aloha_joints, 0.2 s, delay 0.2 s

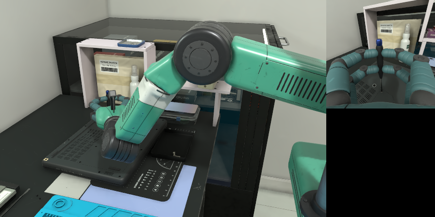R joints -89 70 79 61 -74 64, 288 695 908, 85 52 1, 52 -85 -1, 5, tips 18 -11 130, 18 10 130, -18 10 129, -18 -11 130. Torso joints 758. Camera -444 314 1280, 87 24 -44, 27 -96 0
[-1.546, 1.219, 1.384, 1.063, -1.294, 1.113, 0.04, 0.018, -0.011, 0.130, 0.018, 0.010, 0.130, -0.018, 0.010, 0.129, -0.018, -0.011, 0.130, 0.758]

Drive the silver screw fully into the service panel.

[-1.593, 1.372, 0.964, 1.411, -1.410, 0.785, 0.00, 0.018, -0.001, 0.123, 0.019, -0.010, 0.115, -0.017, -0.010, 0.115, -0.017, 0.010, 0.116, 0.758]
